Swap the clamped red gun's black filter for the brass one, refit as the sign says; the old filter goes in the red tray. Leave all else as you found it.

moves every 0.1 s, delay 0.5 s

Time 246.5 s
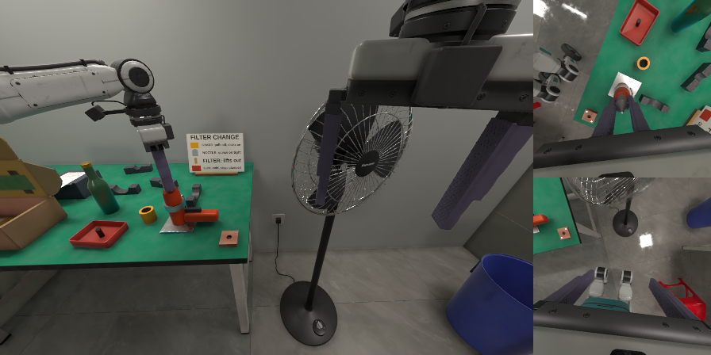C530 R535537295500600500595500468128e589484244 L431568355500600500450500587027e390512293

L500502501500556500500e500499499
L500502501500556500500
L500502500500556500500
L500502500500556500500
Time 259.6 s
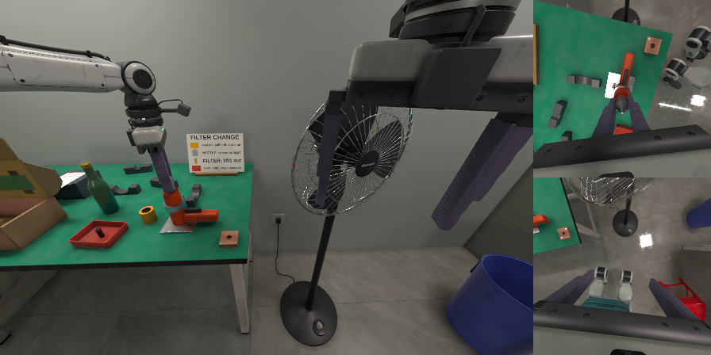C530 R535538295500600500595500468128e589484244 L431569355500600500518500402027e396498288

L500500501500555500500
L500500501500555500500
L500500501500555500500
L500500501500556500500
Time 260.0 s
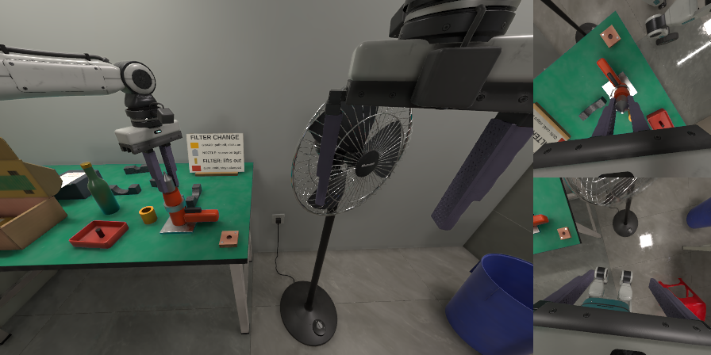C530 R535538295500600500595500468128e589484244 L431569355500600500440500420027e394502290

L500500501500556500500
L500500501500555500500
L500500501500555500500
L501500501500555500500
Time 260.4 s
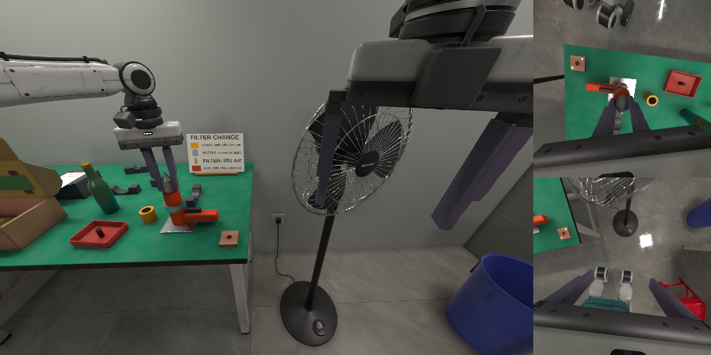C530 R535538295500600500595500468128e589484244 L431569355500600500402500480027e392504290

L501500501500555500500e499508504
L501500501500555500500
L501500501500555500500
L501500501500555500500
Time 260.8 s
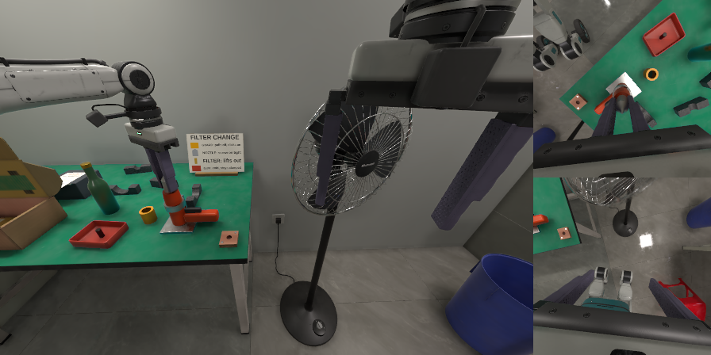C530 R535538295500600500595500468128e589484244 L431569355500600500420500559027e391507291

L501500501500555500500
L501500501500556500500
L501500501500556500500
L501500501500555500500e500505503
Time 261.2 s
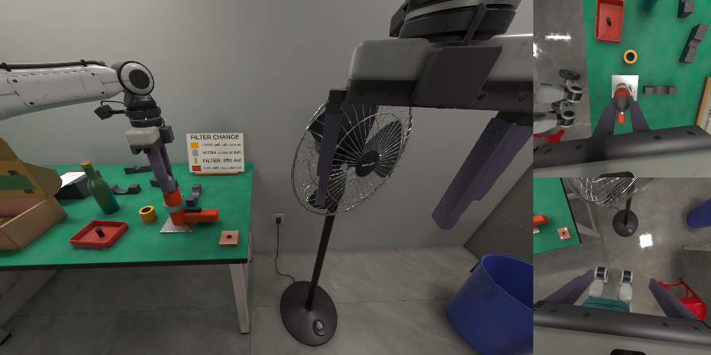C530 R535537295500600500595500468128e589484244 L431569355500600500490500599027e390510292

L501500500500555500500
L501500500500555500500
L500500501500553500500
L500500501500544500500
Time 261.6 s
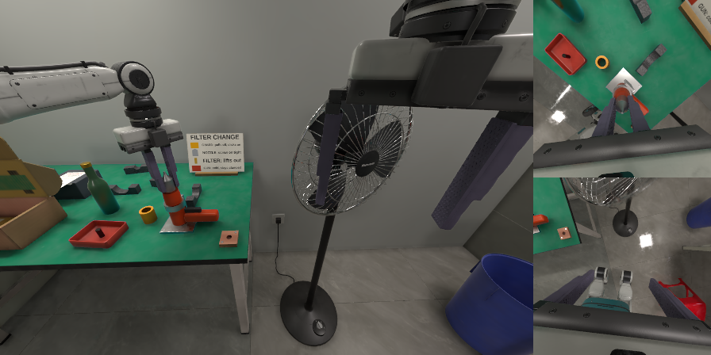C530 R535537295500600500595500468128e589484244 L431569355500600500567500574027e390511293

L500500501501531500500
L500500501500516500500
L500500501500506500500
hold
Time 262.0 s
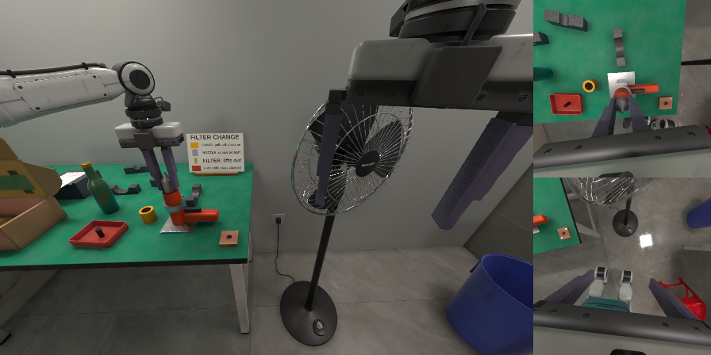C530 R535537295500600500595500468128e589484244 L431569355500600500600500491027e390513293

hold
L500500501501498500511
L500500501500495500500
L500500501500490500500e500502501
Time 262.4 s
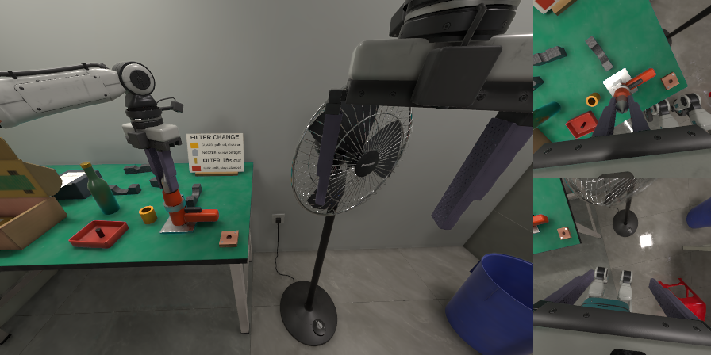C530 R535537295500600500595500468128e589484244 L431569355500600500593500463027e390514294

L500500501501483500500
L500500500500467500500
L500500499500453500500
L500500500500447500500
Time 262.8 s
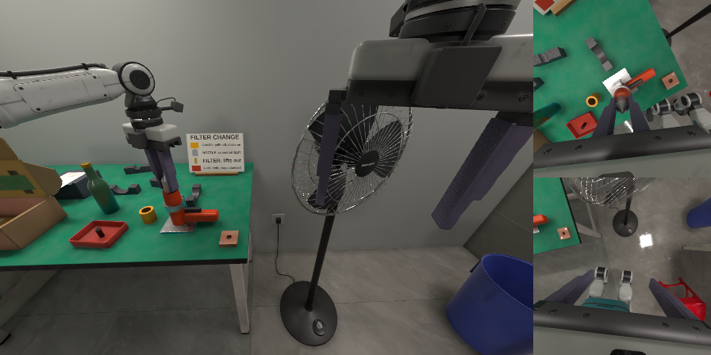C530 R535537295500600500595500468128e589484244 L431569355500600499594500465027e390514294

L500500500500445500500
L500500500500445500500e500499500
L500500500500445500500
L500501500500445500500
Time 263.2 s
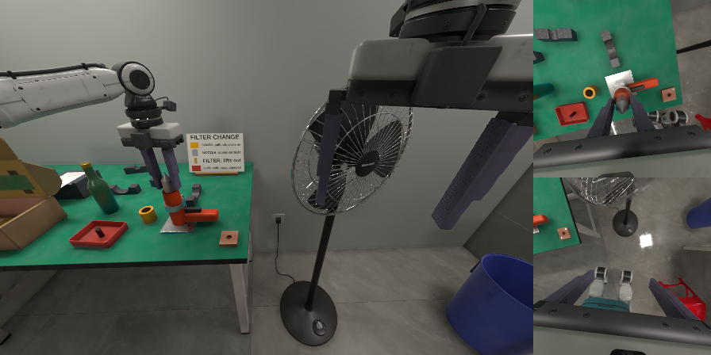C530 R535537295500600500595500468128e589484244 L431569355500600500600500501038e389514293

L500500500500445500500
L500500500500445500500
L500500500500445500500
L500500500500445500500
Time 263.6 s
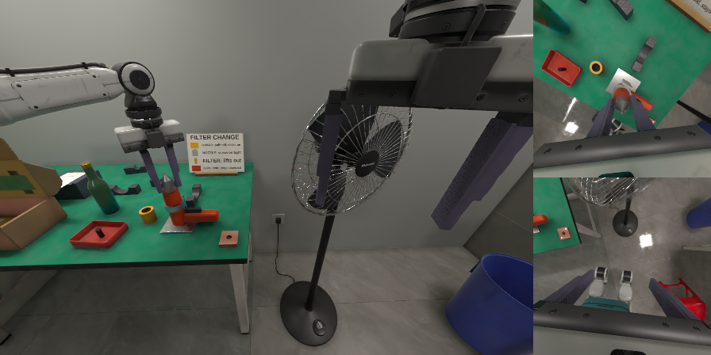C530 R535538295500600500595500468128e589484244 L431569355500600500560500580038e390512293

L500500499500445500500e501497499
L500499500500445500500
L500500500500446500500
L500500500500446500500
